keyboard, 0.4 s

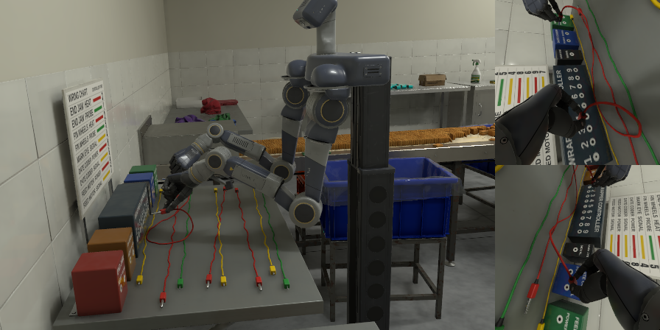R -308 488 1742, -67 71 24, -34 0 -94, 2, tips 15 34 124, 16 58 125, 6 45 63, -10 42 56, -22 42 50. L -276 488 1392, -60 71 -37, 51 -1 -86, 2, tips 15 -34 124, 17 -57 126, 7 -45 63, -10 -43 56, -22 -41 51. Base. Camera 589, -1 25 97, 100 5 0

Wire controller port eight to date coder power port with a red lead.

R> a1 f13 s13 q15 x2 L> a12 f15 w84 i1 e16 x2
